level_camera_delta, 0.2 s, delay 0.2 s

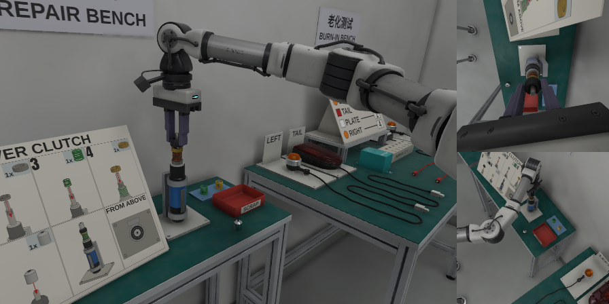R -113 221 712, -1 100 1, -80 -1 59, 30. Camera 1204, 1 33 94, 100 -4 0

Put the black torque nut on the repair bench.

R501497501500394499470
